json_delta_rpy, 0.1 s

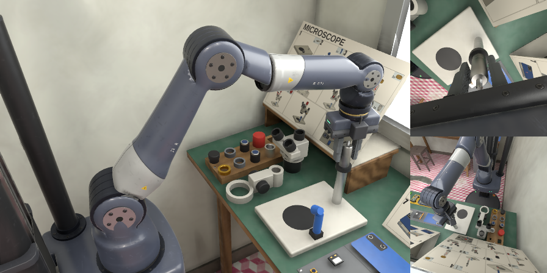R 607 -108 184, 1 0 -100, 95 -32 1, 33. Base. Camera -2 -611 766, 34 75 -57, 89 -45 -6

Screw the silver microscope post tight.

{"arm": {"position": {"x": -0.5, "y": 0.3, "z": -0.5}, "rotation": {"roll": 0.1, "pitch": 0.1, "yaw": 11.4}}}
